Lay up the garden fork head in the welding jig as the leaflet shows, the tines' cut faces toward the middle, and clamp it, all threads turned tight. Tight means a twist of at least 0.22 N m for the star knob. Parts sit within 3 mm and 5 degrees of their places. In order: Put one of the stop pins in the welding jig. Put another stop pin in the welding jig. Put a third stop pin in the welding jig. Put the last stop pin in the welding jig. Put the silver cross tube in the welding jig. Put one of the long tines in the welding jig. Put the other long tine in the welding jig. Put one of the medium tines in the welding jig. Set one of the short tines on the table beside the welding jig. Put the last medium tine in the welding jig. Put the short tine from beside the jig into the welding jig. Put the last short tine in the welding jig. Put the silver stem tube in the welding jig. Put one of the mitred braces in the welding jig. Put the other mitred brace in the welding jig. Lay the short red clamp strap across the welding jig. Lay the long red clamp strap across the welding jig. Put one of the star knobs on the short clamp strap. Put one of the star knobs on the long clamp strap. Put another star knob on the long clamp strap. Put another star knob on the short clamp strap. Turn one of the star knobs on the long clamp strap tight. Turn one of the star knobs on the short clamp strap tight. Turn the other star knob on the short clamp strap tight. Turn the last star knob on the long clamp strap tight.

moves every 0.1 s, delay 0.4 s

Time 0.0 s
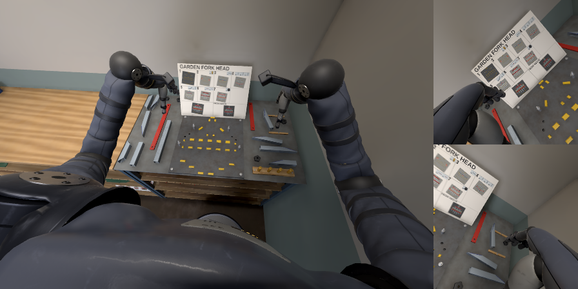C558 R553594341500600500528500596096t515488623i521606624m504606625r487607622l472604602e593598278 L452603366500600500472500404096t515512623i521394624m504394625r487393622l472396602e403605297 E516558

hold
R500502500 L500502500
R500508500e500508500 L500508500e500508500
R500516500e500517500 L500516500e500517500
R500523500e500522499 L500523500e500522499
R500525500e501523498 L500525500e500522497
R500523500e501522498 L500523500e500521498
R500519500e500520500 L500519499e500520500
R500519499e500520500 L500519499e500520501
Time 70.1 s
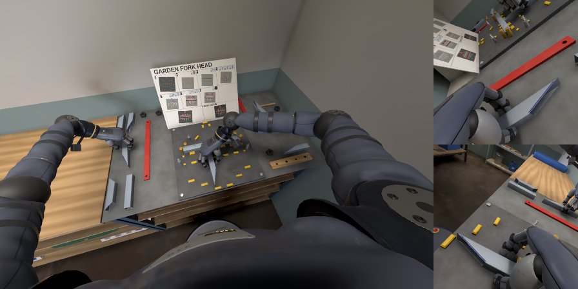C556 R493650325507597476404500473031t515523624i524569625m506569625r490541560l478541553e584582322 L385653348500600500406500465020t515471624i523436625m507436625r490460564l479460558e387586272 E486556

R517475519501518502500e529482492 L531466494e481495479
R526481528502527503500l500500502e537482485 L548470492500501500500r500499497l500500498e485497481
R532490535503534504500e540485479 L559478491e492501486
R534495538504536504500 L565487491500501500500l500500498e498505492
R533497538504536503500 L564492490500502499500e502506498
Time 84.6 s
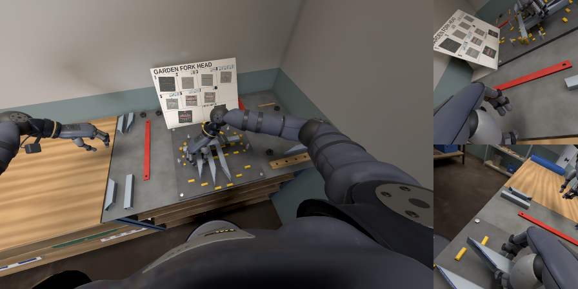C556 R481641323506597476403500474020t515530624i524564625m506564626r490542556l478541551e576590321 L375629335500600500418500443031t515476624i524430626m506430625r490460566l479461560e369578248 E486556

R499502503
R499503502
R500505501
R500506500
R500506500
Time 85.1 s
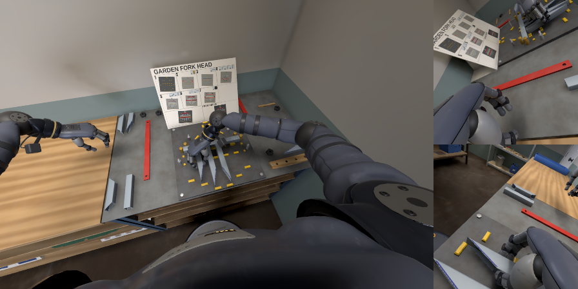C556 R481647323507597475404500472020t515530625i524564625m507564625r490542556l478541551e574592320 L375629335500600500418500443031t515476624i524430626m506430625r490460566l479461560e369578248 E486556

R500503501
hold
R500502501
hold
R500501501
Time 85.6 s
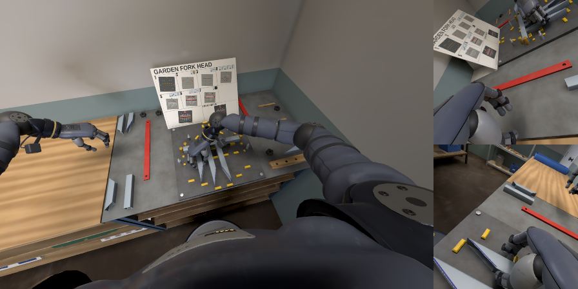C556 R480649324507597476404500472020t515529625i524564625m507563625r490542556l478541551e573593320 L375629335500600500418500443031t515476624i524430626m506430625r490460566l479461560e369578248 E486556

hold
R500502501t500518495i499493498m499491496
R500501501t500506499i500498500m500497499
Rt500499500i500501500m500501500
R500500501t500498500i500502500m500502500
R501498501t500497500i500503500m500503500
R501494500t500496500i500504500m500504500
R501488500i500504500m500504500r500500503l500500503
R503480505501503500500i500502500r500499504l500499503
R506474513504506501500t499500499m499501500r500498507l501498506e514484504
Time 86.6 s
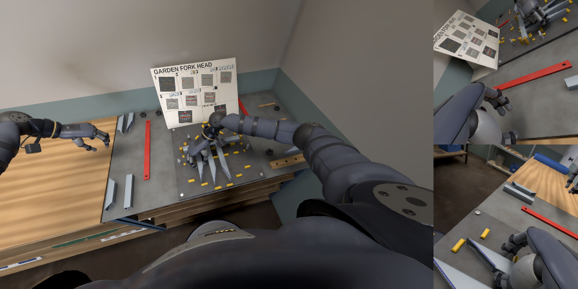C556 R480649324507597476404500472024t516527625i524566625m507565625r490542556l478541551e573593320 L375629335500600500418500443031t515476624i524430626m506430625r490460566l479461560e369578248 E486556

R512472524508512502500r500499504
R518473533512517502500r500500504l500500503
R520478534513518501500i499500500r500500502l500500502 L502500500
R517482531511516501500r500500502l500500502 L501500500
R511489524508512500500r500500502
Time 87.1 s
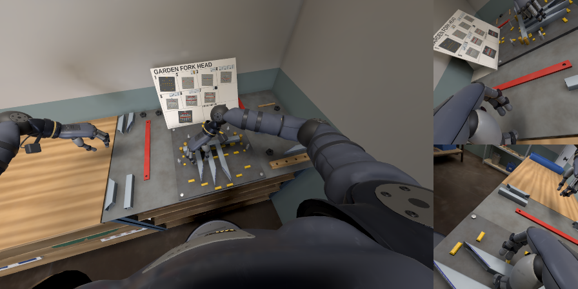C556 R482641327505597478403500476032t515523625i524570625m507570625r490541560l478540555e576589321 L375629335500600500418500443031t515476624i524430626m506430625r490460566l479461560e370578248 E486556

R507493516506508500500r500500501
R503497508r500499501 L499500500
R501499502501501500500
hold
hold
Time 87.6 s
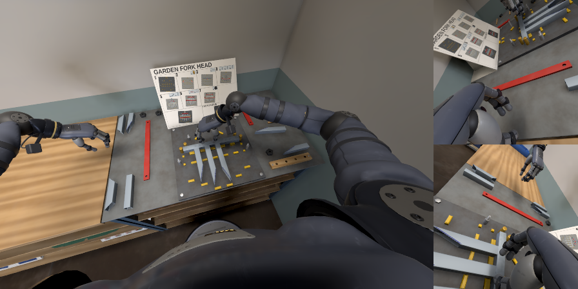C556 R490630345500600498400500505031t515524624i523570625m506570625r490541565l478539559e588581320 L375630335500600500418500443031t515476624i524430626m506430625r490460566l479461560e369578248 E486556

B500500499
B500500492
B500500479
R502500500 L502500501 B500500464
B500500451
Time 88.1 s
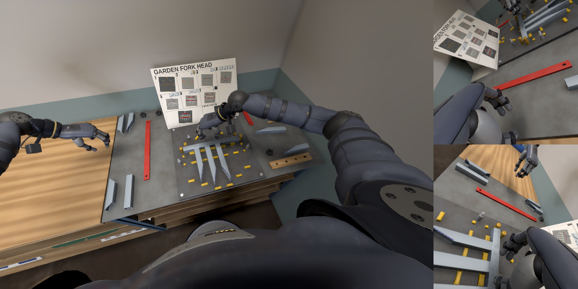C556 R491629347500600501400500509031t515524624i523570625m506570625r490540566l478539559e590581320 L375630335500600500418500443031t515476624i524430626m506430625r490460566l479461560e369578248 E486556

R503500501 L503499501 B500500441
B500500434
B500500429
L500500500 B500500428
B500500431
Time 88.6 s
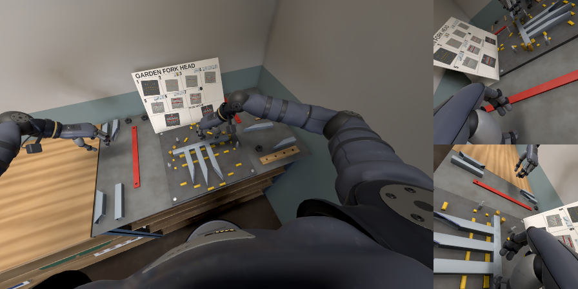C556 R491629347500600501400500509031t515524624i523570625m506570625r490540566l478539559e588581322 L375630335500600500418500443031t515476624i524430626m506430625r490460566l479461560e369578245 E486556

B500500437
B500500445
B499500456
R499500499 B499500469
L498499498 B500500483
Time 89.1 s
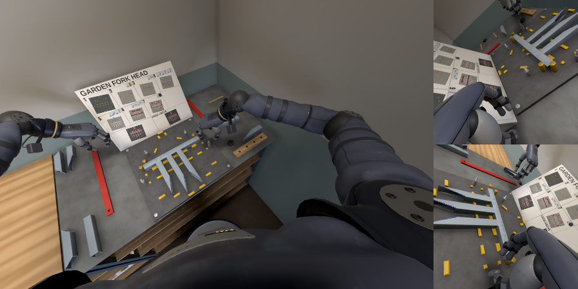C556 R491629347500600500400500509031t515524624i523570625m506570625r490540566l478539559e587581321 L375630335500600500418500443031t515476624i524430626m506430625r490460566l479461560e369578245 E486556

R498500499 L498500498
hold
hold
hold
hold
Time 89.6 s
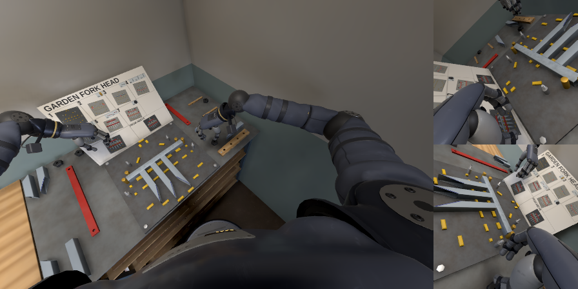C556 R491630347499600501400499509031t515524624i523570625m506570625r490540566l478539559e589581320 L375629335500600500418500443031t515476624i524430626m506430625r490460566l479461560e369578248 E486556

hold
hold
hold
Le503507501
Le506515502
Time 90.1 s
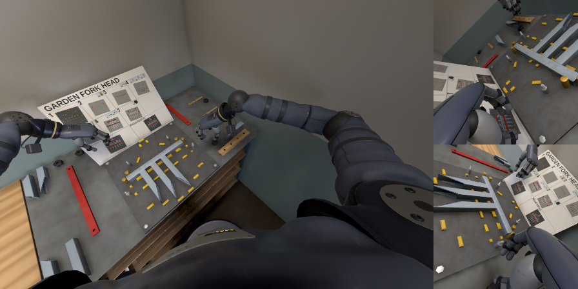C556 R491630347500600501400500509031t515524624i523570625m506570625r490540566l478539559e590581320 L375630335500600500418500443031t515476624i524430626m506430625r490460566l479461560e369578248 E486556

Le508517502
Le509517503
Le510517504
Le511518505
Le512518506
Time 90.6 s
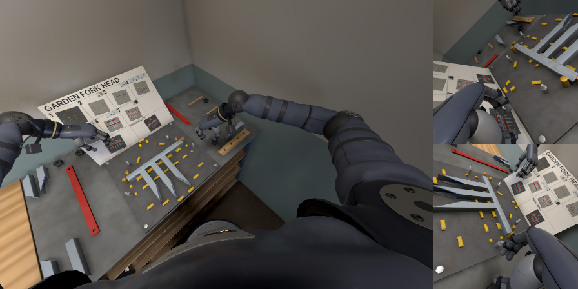C556 R491630347500600501400500509031t515524624i523570625m506570625r490540566l478539559e590581320 L375630335500600500418500443031t515476624i524430626m506430625r490460566l479461560e371581248 E486556

Le513517507
Le514516508
hold
hold
hold
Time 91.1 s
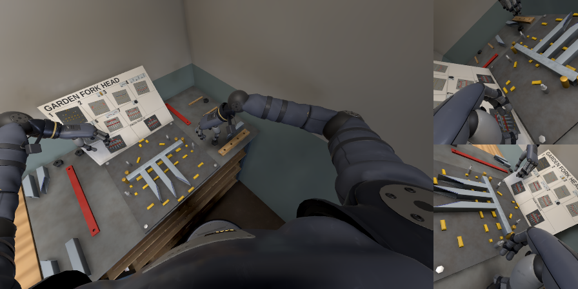C556 R491630347500600501400500509031t515524624i523570625m506570625r490540566l478539559e590581320 L375630335500600500418500443031t515476624i524430626m506430625r490460566l479461560e376591250 E486556

R499502508500505501500t500498500i500501500m500502500 L497493499500500501500
R499506519500511502500 L492487497501500502500
R498510533501519504500t500499500 L479487492503499504500
R497514546502526505500 L465492486505498506500
R496516554502531505500 L454499482506497508500
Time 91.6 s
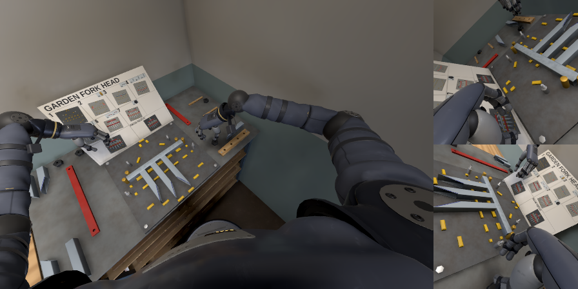C556 R491630347500600501400499510031t515524624i523570625m506570625r490540566l478539559e590581320 L375630335500600500418500443031t515476624i524430626m506430625r490460566l479461560e380595252 E486556

R494517558503533506500 L448506480506497510500
R495517556505532505500 L447509480506497510500
R496515550505529504500 L447510480506497510500
R497511538504522503500 L448511480507497511500
R498507524503515502500 L448511480507496511500
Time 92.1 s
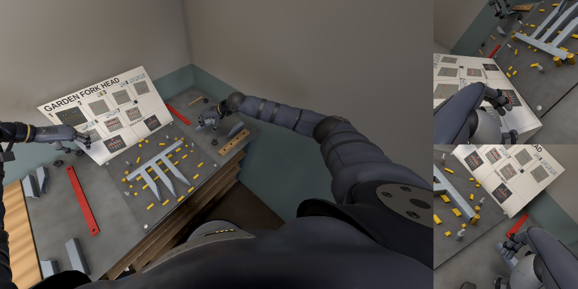C556 R489636367493600503412493547034t515522624i523571625m506572625r490540566l478539559e585586320 L360625330491599506420496440031t515476624i524430626m506430625r490460566l479461560e375592246 E486556

R499503512502508501500 L448512480506496510500
L449513481506496510500
L455517483505497509500
R500500500501500500500 L464520486504497508500
L478520492503498505500
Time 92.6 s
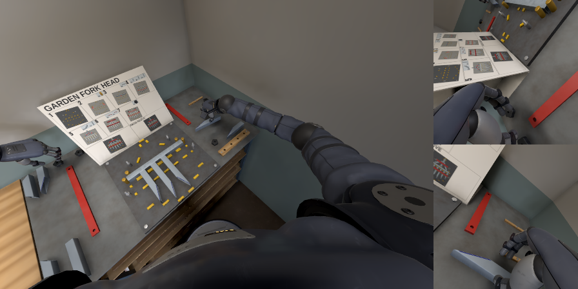C556 R487643391490599513444484581034t515522624i523571625m506572625r490540566l478539559e573593320 L327631318469593518426489434031t515476624i524430626m506430625r490460566l479461560e371589236 E486556

L490516497
L497509500500500501500
hold
hold
hold
